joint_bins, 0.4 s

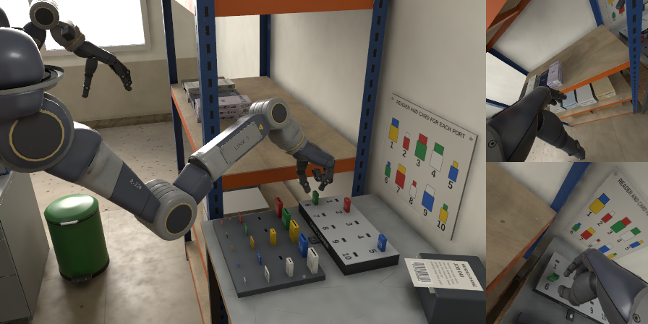R joints -14 46 2 62 -22 -74 31, 670 -123 76, 4 -1 -100, 94 -33 4, 10, tips 15 29 124, 15 64 125, 6 44 71, -10 42 63, -22 39 56. L joints -87 -60 135 130 76 -107 15, 327 355 259, 0 0 -100, -100 0 0, 96, tips 15 12 123, 21 -106 124, 4 -106 125, -13 -107 122, -28 -104 102. Torso joints 635. Base. Camera 66 -790 583, 46 77 -44, 85 -52 -2

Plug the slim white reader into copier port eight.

141 86 134 200 142 105 97 27 128 128 128 128 128 128 128 128 129 128 127 129 128 128 130 128 128 128 127 127 128 127 255 128 128 128 128 128 128 128 128 128 128 128 128 128 128 128 128 128 128 128
